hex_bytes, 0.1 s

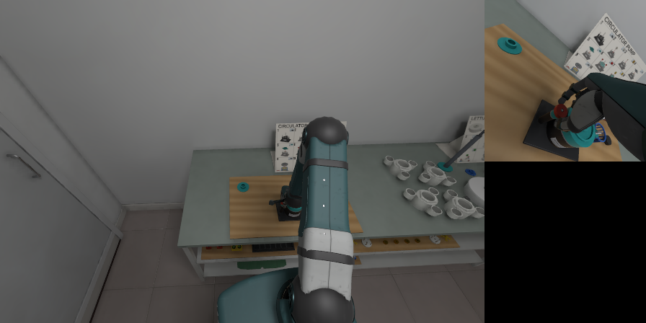R 204 871 542, 0 100 0, 15 0 99, 16, tips 9 25 125, 23 66 126, 6 45 76. Camera 1739, 0 73 68, 100 0 0

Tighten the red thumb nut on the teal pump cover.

800800800800800800F4F81B81F8058007EE805800800800
